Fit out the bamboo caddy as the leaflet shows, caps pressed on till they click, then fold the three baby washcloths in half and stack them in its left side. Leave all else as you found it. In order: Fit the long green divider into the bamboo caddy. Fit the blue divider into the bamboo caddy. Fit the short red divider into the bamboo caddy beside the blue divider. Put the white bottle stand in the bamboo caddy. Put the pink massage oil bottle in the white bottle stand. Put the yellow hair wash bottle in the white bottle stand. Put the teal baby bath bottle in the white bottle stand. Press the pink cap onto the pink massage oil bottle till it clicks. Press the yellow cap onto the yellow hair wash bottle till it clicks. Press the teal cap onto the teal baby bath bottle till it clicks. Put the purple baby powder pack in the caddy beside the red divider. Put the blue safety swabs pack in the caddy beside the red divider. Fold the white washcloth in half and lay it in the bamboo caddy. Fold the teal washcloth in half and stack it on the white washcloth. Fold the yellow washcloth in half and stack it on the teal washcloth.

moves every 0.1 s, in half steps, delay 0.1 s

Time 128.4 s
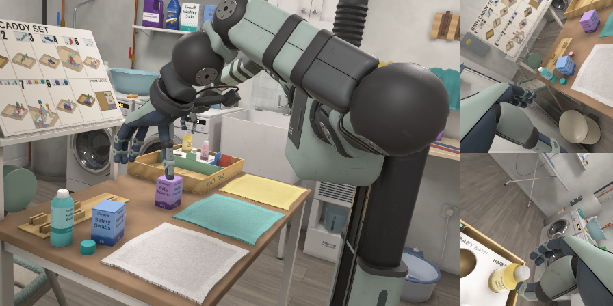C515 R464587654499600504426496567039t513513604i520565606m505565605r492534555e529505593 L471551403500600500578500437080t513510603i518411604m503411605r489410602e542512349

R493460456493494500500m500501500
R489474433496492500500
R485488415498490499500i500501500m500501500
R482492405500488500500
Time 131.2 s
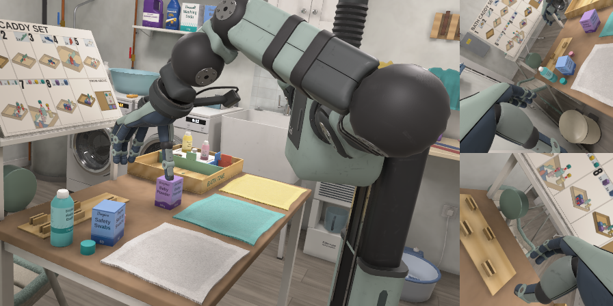C515 R433578520499600500402499518044t512511604i520568606m505568605r492534555e499478541 L471551403500600500578500437080t513510603i518411604m503411605r489410602e542512349

R477500410500490500500
R476500411500490500500
R474498410497490501500
R476498411497490501500
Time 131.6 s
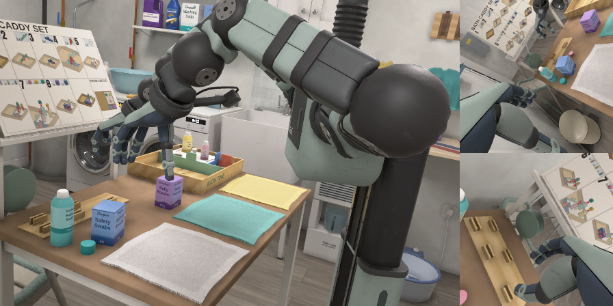C515 R427578500500600500401500510044t512511604i520568606m505568605r492534555e495481527 L471551403500600500578501437080t513510603i518411604m503411605r489410602e542512349

R476500411500490500500i500501500m500501500
R476500411500490500500
R477498410499488502500
R477498410499488502500
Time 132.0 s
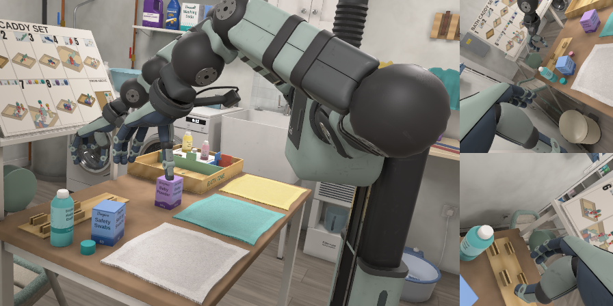C515 R421579480500600500400500503045t512511604i520568606m505569605r492534555e492487514 L471551403500600500578500437080t513510603i518411604m503411605r489410602e542512349

R477500414500490500500
R482508429500492500500
R486516445499494502500e491550464
R494520471499496502500e488542486
